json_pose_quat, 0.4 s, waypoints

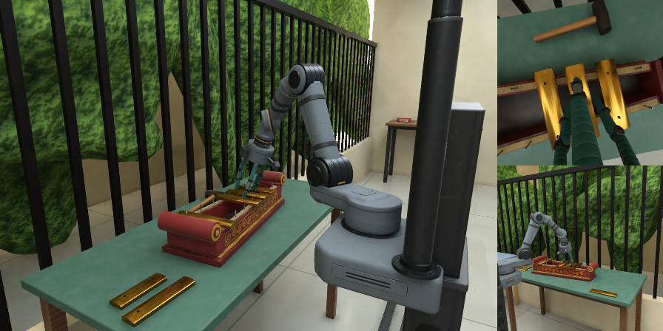R 578 -217 118, 37 1 -93, 50 -84 19, 60. Base. Camera -95 873 526, 50 -83 -24, -86 -51 -1
{"arm": {"position": [0.578, -0.217, 0.118], "rotation": [0.048, 0.943, 0.277, 0.180], "gripper": 0.060}, "base": [0.000, 0.000, 0.000]}

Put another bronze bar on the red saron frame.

{"arm": {"position": [0.578, -0.217, 0.130], "gripper": 0.065}}
